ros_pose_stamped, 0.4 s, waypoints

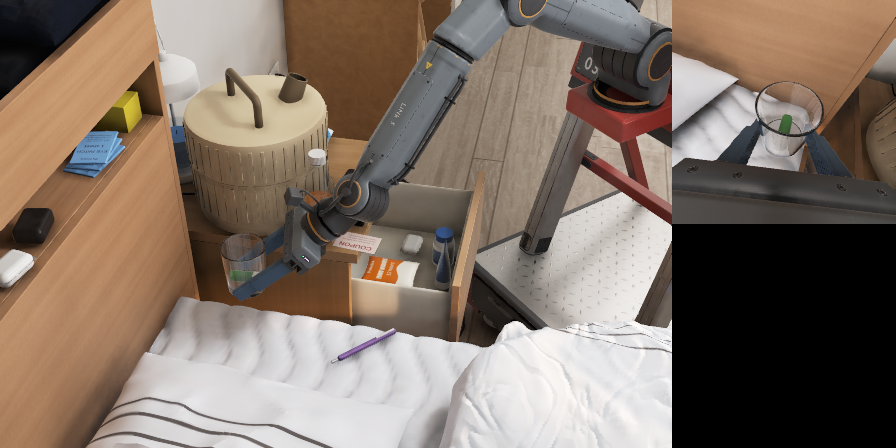R 971 -54 595, 68 -39 -62, -50 -87 0, 73. Camera 1400 1072 1638, -38 -69 -62, -86 50 -3
pose: {position: {x: 0.9714, y: -0.0536, z: 0.5948}, orientation: {x: 0.869, y: -0.235, z: 0.421, w: 0.111}}
gripper: {position: 0.0731}

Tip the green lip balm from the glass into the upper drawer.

pose: {position: {x: 0.9212, y: -0.0357, z: 0.6039}, orientation: {x: 0.853, y: -0.288, z: 0.409, w: 0.149}}
gripper: {position: 0.0631}
